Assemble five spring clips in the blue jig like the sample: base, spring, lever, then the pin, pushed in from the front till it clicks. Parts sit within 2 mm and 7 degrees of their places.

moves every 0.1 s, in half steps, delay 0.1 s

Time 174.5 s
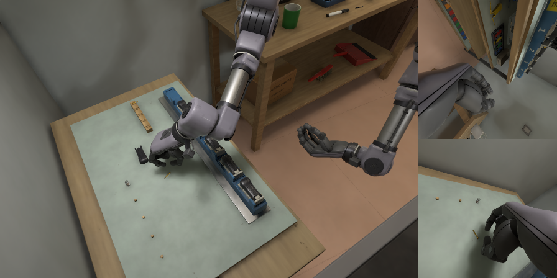C552 R462666362500600493403502526003t515534608i522559610m505544574r489540566l473537559e529593426 L569668393442460571551414492010t515466624i522441625m505441625r488440622l469439610e628592388

R504512504501570501500
R503526503503548500500
R503528503501526499500
R501516501
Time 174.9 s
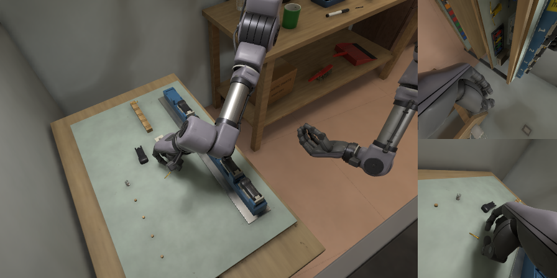C552 R463670362497600494424502564003t515534608i522559610m505544574r489540566l473537559e527593413 L569668393442460571551414492010t515466624i522441625m505441625r488440622l469439610e628592388

hold
hold
hold
R499504496500510500500
R500510492500522500500
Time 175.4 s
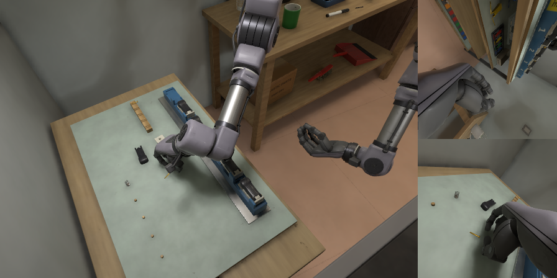C552 R463671363497600494425502566003t515534608i522559610m505544574r489540566l473537559e527592411 L569668393442460571551414492010t515466624i522441625m505441625r488440622l469439610e628592388

R498512487500526500500
R500514489503524500500
R498514493501514499500
R499514496500506500500
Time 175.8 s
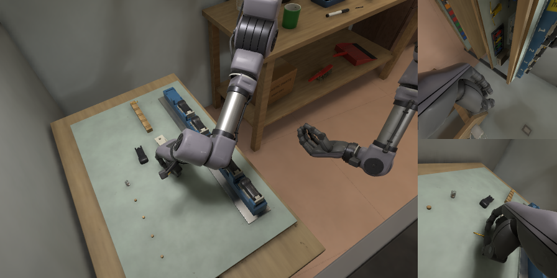C552 R463674360496600495438501579003t515534608i522559610m505544574r489540566l473537559e524590402 L569668393442460571551414492010t515466624i522441625m505441625r488440622l469439610e628592388

R499510501
hold
hold
hold
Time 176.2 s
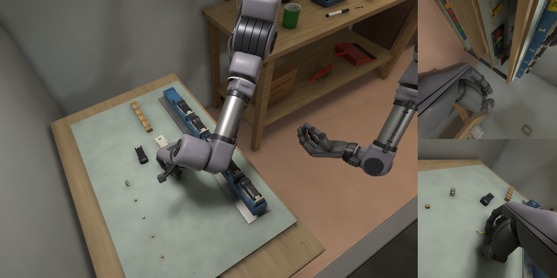C552 R462675360496600495439501579003t515534608i522559610m505544574r489540566l473537559e523590401 L569668393442460571551414492010t515466624i522441625m505441625r488440622l469439610e628592388

Rt501503500i500496500
Rt501505500i500495500
Ri499495500
Ri500495500
Rt500503501i500495500
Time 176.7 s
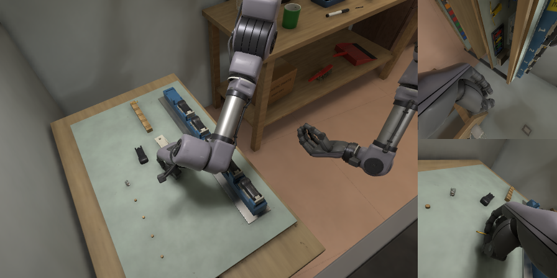C552 R462675360496600495439501579000t516538608i522555610m505544574r489540566l473537559e523590401 L569668393442460571551414492010t515466624i522441625m505441625r488440622l469439610e628592388

Rt500499500i500499499
Rt500502498i500498497m500500499r500500499l500500499
Rt501503497i500497497m500500497r500500497l500500498
R500498500t501504498i500496498l500500497
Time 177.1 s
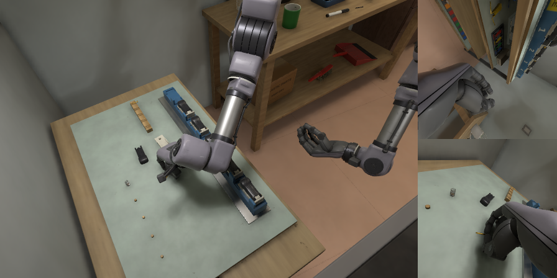C552 R462675360496600495439501579000t515538608i521553609m505544574r489540566l473537559e523590401 L569668393442460571551414492010t515466624i522441625m505441625r488440622l469439610e628592388

R500492500m500500497r500500497
R500474500t501502499i500497499m500500497r500500497l500500498
R500450500m500500497l500501498
R503426511499502499500t500503499m500500497r500501498
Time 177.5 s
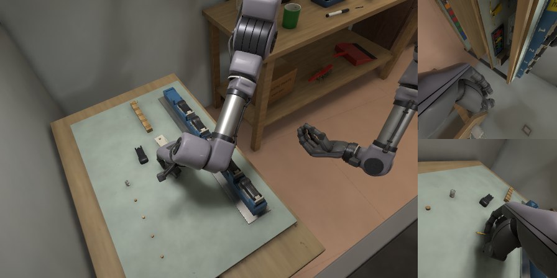C552 R463671360496600495439502579000t516538608i521553610m505544569r489540561l473538556e524591404 L569668393442460571551414492010t515466624i522441625m505441625r488440622l469439610e628592388

R512410531497506494500i500497498l500501498
R526422562491512489500t501504499i500496498m500500498r500501498
R540458594488516483500t501505498i500495497m500500497r500501498l500501498
R549486614486520480500r500501497l500501498
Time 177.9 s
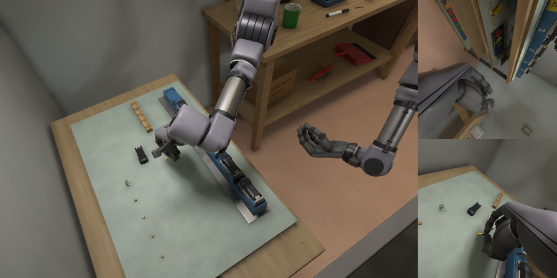C552 R465656366499600491443507582000t515538608i521553610m505544567r488541560l473539554e526593416 L569668393443460571551414492010t515466624i522441625m505441625r488440622l469439610e628592388

R551498622486522480500t501506497i500494496m500501498
R551500619486522480500m500501498r500501498l500501498
R553502621485520478500t501507497i499493496
R551504619485520478500
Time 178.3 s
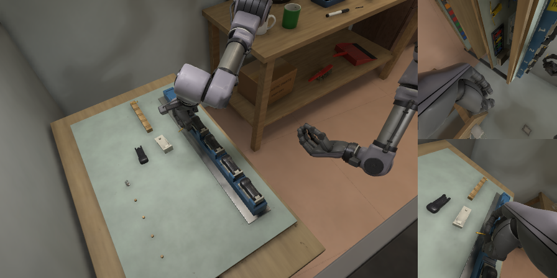C552 R478654393512597478460525588000t516539608i521553610m505545563r488542556l472540551e525586454 L569668393442460571551414492010t515466624i522441625m505441625r488440622l469439610e628592388

R549506617484522479500
R538518596487518482500
R518538556493510487500
R502540516496504493500
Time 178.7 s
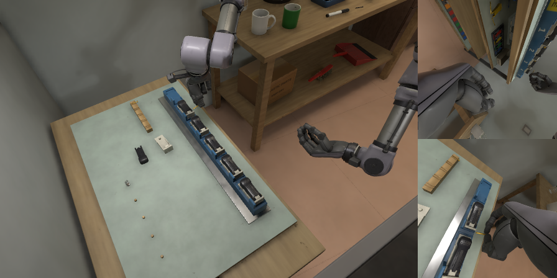C552 R486657415520592467475537589000t515539608i521553610m505545563r488543556l472540551e519573475 L569668394443460571551414492010t515466624i522441625m505441625r488440622l469439610e628592388

R499522501t501506497i500494496
Rt501505498i500495497
Rt501503499i500497498m500500501l500500501
Rm500500502r500500502l500499502
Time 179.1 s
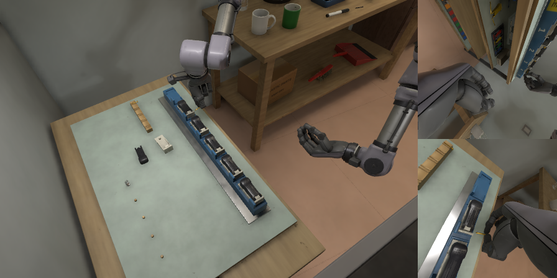C552 R486661416522591466477539589000t515539608i521553610m505545563r488543556l472540551e519573475 L569668393442460571551414492010t515466624i522441625m505441625r488440622l469439610e628592388

R499500499500504500500m500499503r500499502
R496500499501510499500r500499502l500499502
R494500497500514497500
R491500494499514499500
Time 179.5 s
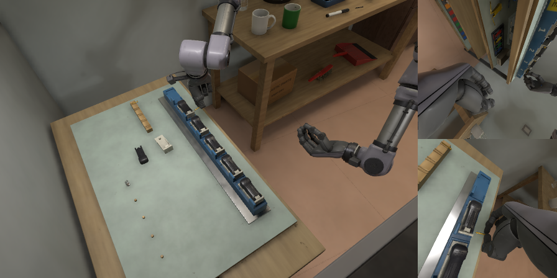C552 R486661415521591465480539590000t516539608i521553610m505544566r488542558l472539553e518573474 L569668393442460571551414492010t515466624i522441625m505441625r488440622l469439610e628592388

R491498494
R491498494500504500500
R493500496
hold
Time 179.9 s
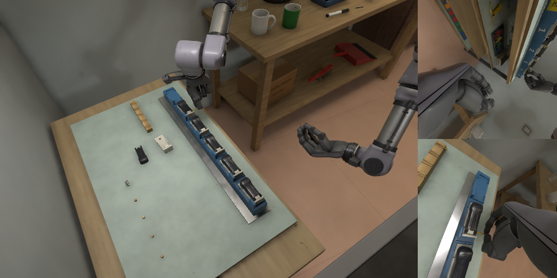C552 R484661414519591463486539591000t516539608i521553610m505544566r488542558l473539554e515573474 L569668393442460571551414492010t515466624i522441625m505441625r488440622l469439610e628592388

hold
hold
R496500496
R491500494
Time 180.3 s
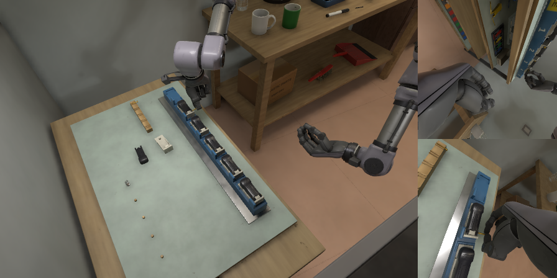C552 R483661414519591463486539591000t516539608i521553610m505544566r488542558l473539554e515573473 L569668393442460571551414492010t515466624i522441625m505441625r488440622l469439610e628592388

R490500493
R491500494
R493498496
hold
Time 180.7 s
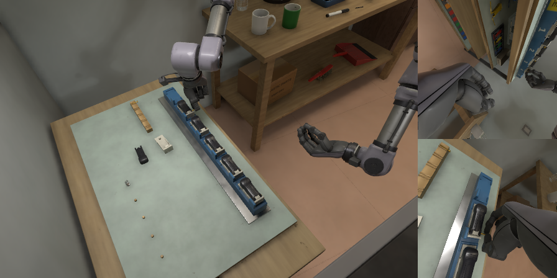C552 R482661413519591463486539591000t515539608i521553610m505544566r488542558l473539554e513573472 L569668393442460571551414492010t515466624i522441625m505441625r488440622l469439610e628592388

hold
Rt501502499i500497499m500500501r500500501
hold
Rt500501500i500499500m500501500r500499500
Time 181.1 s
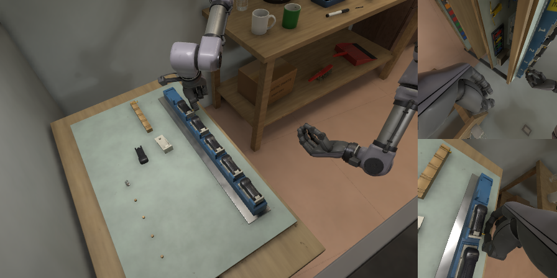C552 R481661412519591463486539591000t516540608i521552610m505544566r488542559l473539554e513573472 L569668393442460571551414492010t515466624i522441625m505441625r488440622l469439610e628592388

Rt500499500i500501500m500500499r500500499
hold
Rt500498500i500502500
Rt500496500i500505500m500499503r500499503l500499502
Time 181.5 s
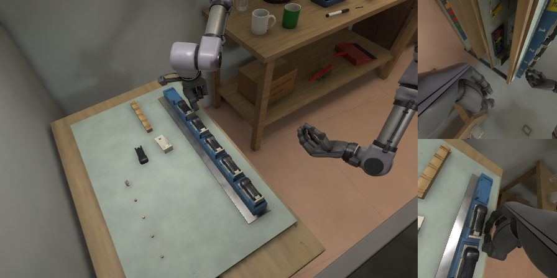C552 R481661412519591463486539591000t516539608i521553610m505544566r488542558l473539554e513573472 L569668393442460571551414492010t515466624i522441625m505441625r488440622l469439610e628592388

Rm500499506r500499505l500499504
Rm500500506r500499506l500499504
Rm500500505l500499503
Rr500500503l500500502
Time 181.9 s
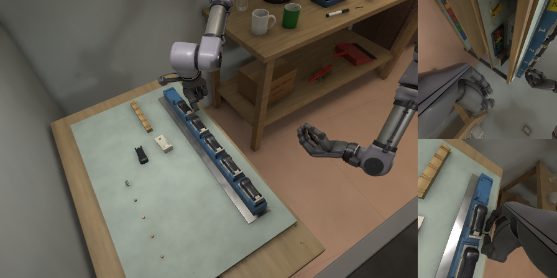C552 R481661412519591463486539591000t516535608i522558610m505543571r489540564l473538557e513573472 L569668393442460571551414492010t515466624i522441625m505441625r488440622l469439610e628592388

R501500501t500499500i500501499m500500502
R507500504t500495500i500505499l500500501
R514500505500496497500t500492501i501508500
R520496497505482489500t500490501i501509500
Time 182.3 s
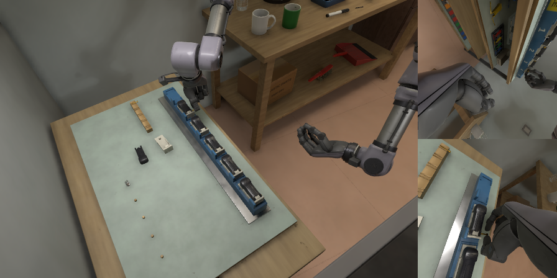C552 R482661413520591463486539591004t516533608i522560609m505543574r489540566l473538559e513573472 L569668393442460571551414492010t515466624i522441625m505441625r488440622l469439610e628592388

R520492486511472480500
R518492478508478483500i500503500
R514498480t500499499
R508500489
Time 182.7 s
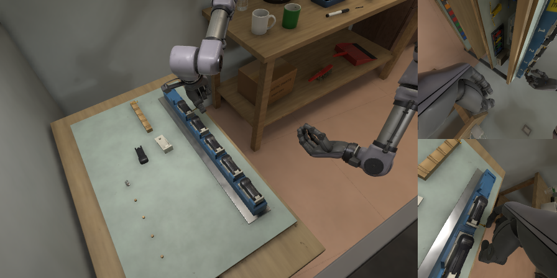C552 R487659410534590472477537590016t515524609i523568609m505543574r489540566l473538559e514576469 L569668393442460571551414492010t515466624i522441625m505441625r488440622l469439610e628592388

hold
hold
R500500500
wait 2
R497498497500498500500
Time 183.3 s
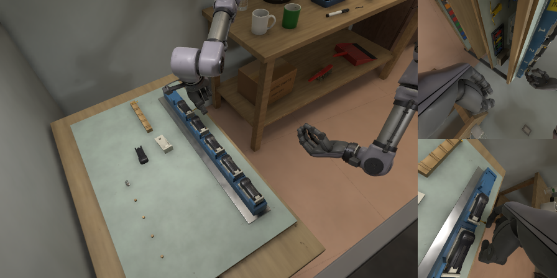C552 R488659409534590472477537590016t516525608i523568609m505543574r489540566l473538559e516578467 L569668393442460571551414492010t515466624i522441625m505441625r488440622l469439610e628592388

R494498497
R491500494
R490504493
R487502490
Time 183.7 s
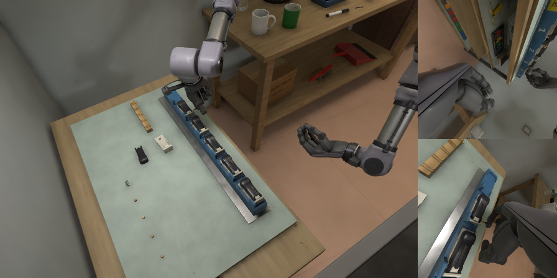C552 R487659409534590472476537590016t516525608i523568609m505543574r489540566l473538559e515578466 L569668393442460571551414492010t515466624i522441625m505441625r488440622l469439610e628592388

R484500490
R484498490
R484498490
R481496488
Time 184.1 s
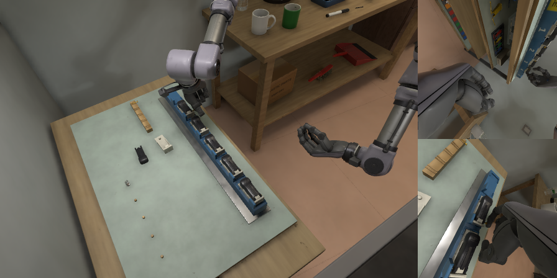C552 R485660408535590472477537590016t516525608i523569610m505543574r489540566l473538559e514579465 L569668393442460571550414492010t515466624i522441625m505441625r488440622l469439610e628592388

R480496486i500499500
hold
R489498495
hold
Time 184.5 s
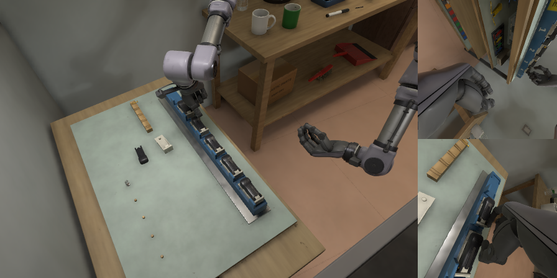C552 R484659407535590472477537590017t516524608i523569610m505543574r489540566l473538559e512579463 L570668393442460571550414492010t515466624i522441625m505441625r488440622l469439610e628592388

hold
R503498503i500499499
R511496508
R506474506500490503500
R493452496503476506500t500498500i500502500
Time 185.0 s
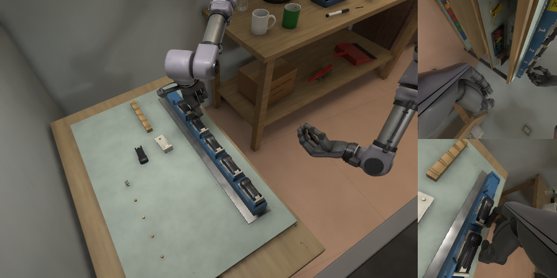C552 R484659407534590472477537590016t516524608i523568609m505543574r489540566l473538559e513578465 L569668393442460571551414492010t515466624i522441625m505441625r488440622l469439610e628592388

R467464479504450513500t500495500i500505500
R451494467507428518500
R447510460507416521500
R446512461506414523500
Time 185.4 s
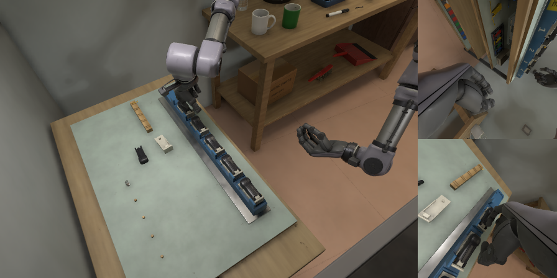C552 R479653404533593486446531578022t515520608i523572609m505543574r489540566l473538559e516581462 L569668393442460571551414492010t515466624i522441625m505441625r488440622l469439610e628592388

R444512463502414524500
R444514463498412525500
R446514464492412526500
R446514467489414523500
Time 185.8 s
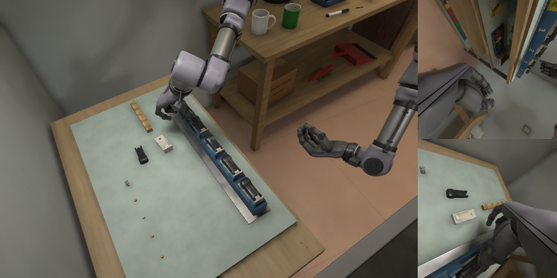C552 R465656396518598506404516523024t515520608i523573609m505543574r489540566l473538559e521584458 L569668393442460571551414492010t515466624i522441625m505441625r488440622l469439610e628592388

R446518470486414520500
R449526473486420517500
R464542482489444511500
R483554492492472506500
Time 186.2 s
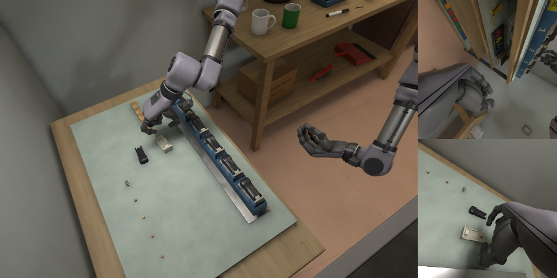C552 R455660390503600504405504469024t515520608i523573609m505543574r489540566l473538559e516581462 L569668393442460571551414492010t515466624i522441625m505441625r488440622l469439610e628592388

R496540496494490503500
hold
hold
R501500501500500500500
